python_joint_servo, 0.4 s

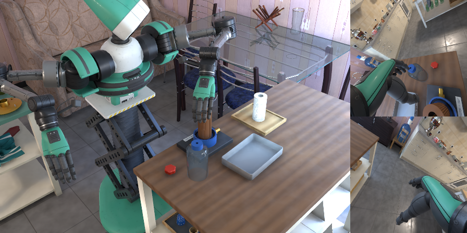R joints 79 120 -65 131 -96 58 -147, 370 -449 210, 0 1 -100, 97 -25 0, 96, tips 15 -12 123, 21 106 124, 4 106 125, -13 107 122, -28 104 102. L joints 114 50 -94 113 98 -56 7, 473 51 233, 0 -1 -100, -54 84 -1, 80, tips 15 1 124, 21 -95 125, 4 -95 125, -13 -94 122, -28 -93 108. Torso joints 228. Base. Camera 1259 -702 968, -64 52 -57, 65 76 -5
right.servo_j([1.385, 2.094, -1.132, 2.293, -1.679, 1.011, -2.561])
right.gripper.move(0.096)
right.move_thumb(0.015, -0.012, 0.123)
right.move_index(0.021, 0.106, 0.124)
right.move_middle(0.004, 0.106, 0.125)
right.move_ring(-0.013, 0.107, 0.122)
right.move_little(-0.028, 0.104, 0.102)
left.servo_j([1.988, 0.872, -1.638, 1.971, 1.713, -0.985, 0.124])
left.gripper.move(0.080)
left.move_thumb(0.015, 0.001, 0.124)
left.move_index(0.021, -0.095, 0.125)
left.move_middle(0.004, -0.095, 0.125)
left.move_ring(-0.013, -0.094, 0.122)
left.move_little(-0.028, -0.093, 0.108)
torso.move(0.228)
base.move(0.000, 0.000, 0.000)

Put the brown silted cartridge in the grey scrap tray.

right.servo_j([1.387, 2.095, -1.129, 2.294, -1.678, 1.014, -2.561])
left.servo_j([1.981, 1.080, -1.583, 2.089, 1.863, -1.061, -0.116])
left.gripper.move(0.082)
left.move_thumb(0.015, 0.002, 0.124)
left.move_middle(0.004, -0.096, 0.125)
left.move_ring(-0.013, -0.096, 0.122)
left.move_little(-0.027, -0.096, 0.106)
